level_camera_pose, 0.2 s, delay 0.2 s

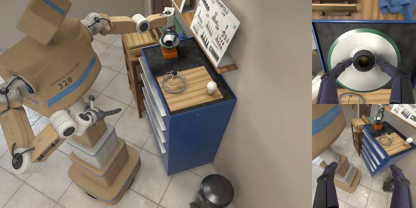R -265 886 653, 14 64 76, 99 -4 -15, 126, tips 0 -74 146, 0 74 147. L 65 1121 1420, 0 100 0, 94 0 34, 60, tips 0 39 146, 0 -38 146. Base. Camera 1227, -2 79 61, 100 3 0
R434721413514564576599496485126t500500500i500500500 L516780605500600500594500534060t500500500i500500500 B500500500

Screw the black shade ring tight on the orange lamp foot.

L516780605500600500573500568060i500499500
